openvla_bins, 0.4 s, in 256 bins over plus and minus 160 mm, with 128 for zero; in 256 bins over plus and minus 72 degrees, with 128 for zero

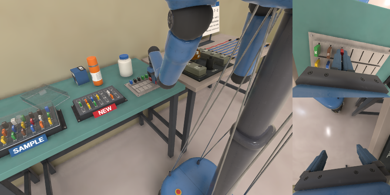R 707 -177 1117, 6 80 60, -74 -36 56, 94. L 64 -120 1121, 6 80 60, -82 39 -43, 8. Base. Camera 614, -6 -80 -60

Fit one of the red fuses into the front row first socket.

128 128 128 128 128 128 255 121 105 107 128 128 128 1 128 128 128
